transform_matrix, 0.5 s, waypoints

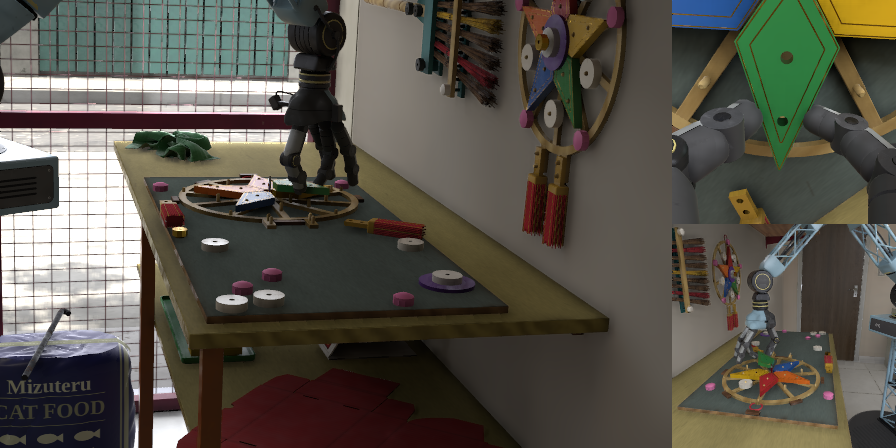R 744 -54 72, 1 0 -100, 99 13 1, 29, tips 0 -28 176, 30 97 175, 0 24 178, -30 93 177. Base. Camera -670 -1577 517, 68 69 -25, 72 -69 5
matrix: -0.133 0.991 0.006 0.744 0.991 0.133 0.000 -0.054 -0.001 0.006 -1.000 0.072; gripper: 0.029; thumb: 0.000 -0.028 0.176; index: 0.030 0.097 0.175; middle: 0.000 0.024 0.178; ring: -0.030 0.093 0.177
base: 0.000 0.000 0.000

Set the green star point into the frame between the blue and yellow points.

matrix: -0.142 0.990 0.011 0.743 0.989 0.141 0.052 -0.054 0.050 0.018 -0.999 0.060; gripper: 0.014; thumb: 0.000 -0.019 0.173; index: 0.030 0.095 0.177; middle: 0.000 0.010 0.173; ring: -0.030 0.094 0.177
